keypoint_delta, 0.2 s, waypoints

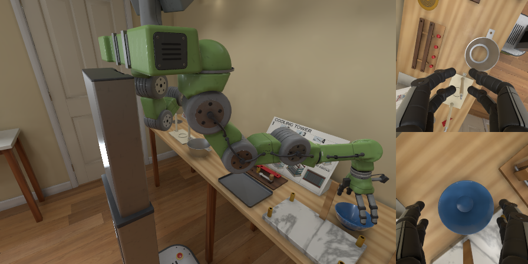R 630 571 569, 20 98 -2, -10 0 -99, 126, tips 18 -74 147, 18 74 147, -18 74 147, -18 -74 147. L 42 356 1218, 7 100 1, -60 5 -80, 21, tips 18 19 147, 18 -19 147, -18 -19 147, -18 19 147. Base. Camera 668, 0 41 91, 100 -1 0

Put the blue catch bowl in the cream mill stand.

R497499486459501511533502513t500500500i500500500m500500500r500500500 L500500500500500500500500500t500500501i500500500m500500500r500500500 B500500500
